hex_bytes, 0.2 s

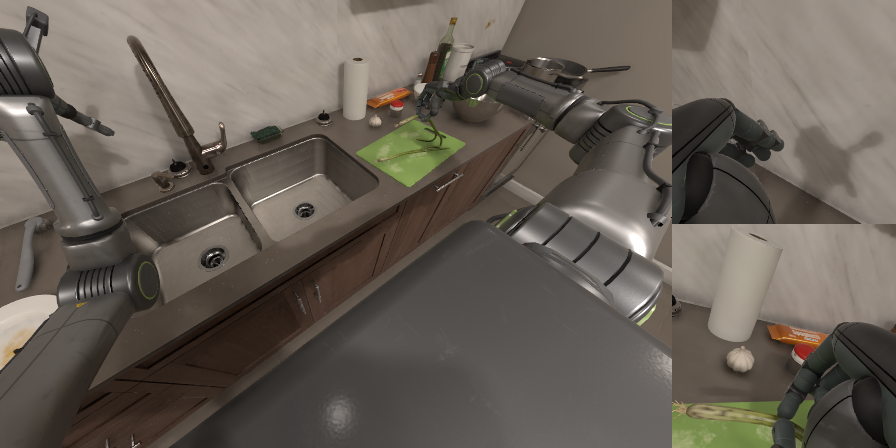R 304 416 819, -27 95 18, -16 -23 96, 0, tips 21 44 129, 22 63 131, 8 54 76, -12 51 67, -26 50 61. L -551 238 438, -19 82 55, 98 21 2, 114, tips 18 13 147, 25 -124 148, 5 -124 149, -15 -125 145, -33 -123 122. Camera 1462, 0 79 61, 100 0 0

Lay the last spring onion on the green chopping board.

9317AF9E880E7FE813FF28008008008008008008008008008008008008008008007FE7FE8008008007FF000800800800800800800800800800800800800800800800
